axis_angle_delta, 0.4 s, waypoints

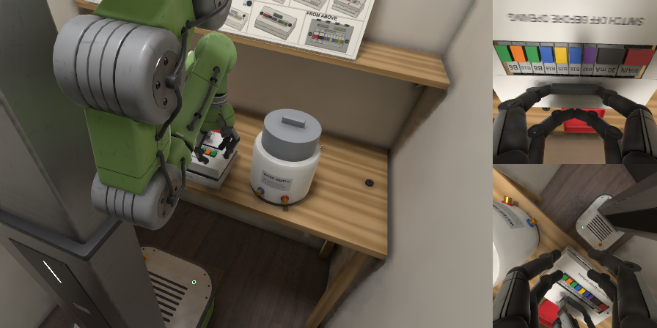R 195 -189 957, 0 0 -100, -71 71 0, 39, tips 19 -28 147, 18 27 147, -18 27 147, -18 -27 146. L 348 -55 887, 25 0 -97, 0 100 0, 63, tips 18 38 146, 18 -41 146, -18 -5 139, -18 5 139. Base. Camera -312 -427 1442, 70 20 -68, 35 -93 8

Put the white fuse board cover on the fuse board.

right position: 0.0 0.1 0.0; rotation: 0.05 -1.00 -0.02 0.3; gripper: 3.9; thumb: 0.0 0.0 0.0; index: 0.0 0.0 0.0; middle: 0.0 0.0 0.0; ring: 0.0 0.0 0.0
left position: 0.0 0.0 -0.9; rotation: -0.31 0.95 -0.07 0.2; gripper: 4.9; thumb: 0.0 -4.2 -1.5; index: 0.0 5.8 -2.5; middle: 0.0 1.9 -1.2; ring: 0.0 -1.9 -1.1
base: -0.1 0.0 0.0
